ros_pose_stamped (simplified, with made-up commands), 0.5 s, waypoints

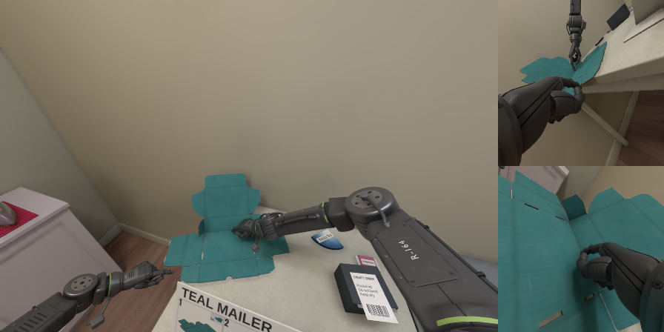R 559 -27 810, 9 10 -99, 70 70 13, 0, tips 28 66 80, 24 93 102, 5 34 53, -8 32 49, -18 31 46. L 434 282 791, 19 -37 -91, -43 80 -42, 0, tips 27 -65 79, 24 -92 102, 5 -34 54, -8 -32 49, -18 -32 46. Base. Camera 141 -8 1449, 83 -8 -55, -10 -100 0
right_pose: {position: {x: 0.5586, y: -0.0273, z: 0.8101}, orientation: {x: 0.384, y: 0.921, z: 0.063, w: 0.023}}
right_gripper: {position: 0.0000}
right_thumb: {thumb_x: 0.0278, thumb_y: 0.0657, thumb_z: 0.0796}
right_index: {index_x: 0.0238, index_y: 0.0927, index_z: 0.1023}
right_middle: {middle_x: 0.0046, middle_y: 0.0336, middle_z: 0.0534}
right_ring: {ring_x: -0.0083, ring_y: 0.0316, ring_z: 0.0492}
right_little: {little_x: -0.0185, little_y: 0.0312, little_z: 0.0457}
left_pose: {position: {x: 0.4341, y: 0.2818, z: 0.7911}, orientation: {x: -0.239, y: 0.948, z: -0.206, w: 0.050}}
left_gripper: {position: 0.0000}
left_thumb: {thumb_x: 0.0273, thumb_y: -0.0654, thumb_z: 0.0791}
left_index: {index_x: 0.0241, index_y: -0.0920, index_z: 0.1024}
left_middle: {middle_x: 0.0046, middle_y: -0.0337, middle_z: 0.0537}
left_ring: {ring_x: -0.0082, ring_y: -0.0316, ring_z: 0.0494}
left_little: {little_x: -0.0184, little_y: -0.0317, little_z: 0.0460}
base: {forward: 0.0000, left: 0.0000, turn_left: 0.000}

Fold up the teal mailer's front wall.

right_pose: {position: {x: 0.5586, y: -0.0273, z: 0.7981}, orientation: {x: 0.384, y: 0.921, z: 0.065, w: 0.024}}
right_thumb: {thumb_x: 0.0278, thumb_y: 0.0657, thumb_z: 0.0800}
right_index: {index_x: 0.0237, index_y: 0.0927, index_z: 0.1023}
right_ring: {ring_x: -0.0087, ring_y: 0.0320, ring_z: 0.0489}
right_little: {little_x: -0.0179, little_y: 0.0313, little_z: 0.0469}
left_pose: {position: {x: 0.4604, y: 0.2943, z: 0.7761}, orientation: {x: -0.244, y: 0.962, z: -0.118, w: 0.029}}
left_thumb: {thumb_x: 0.0275, thumb_y: -0.0656, thumb_z: 0.0798}
left_middle: {middle_x: 0.0046, middle_y: -0.0338, middle_z: 0.0540}
left_ring: {ring_x: -0.0081, ring_y: -0.0319, ring_z: 0.0494}
left_little: {little_x: -0.0185, little_y: -0.0316, little_z: 0.0460}
base: {forward: 0.0001, left: 0.0000, turn_left: 0.000}
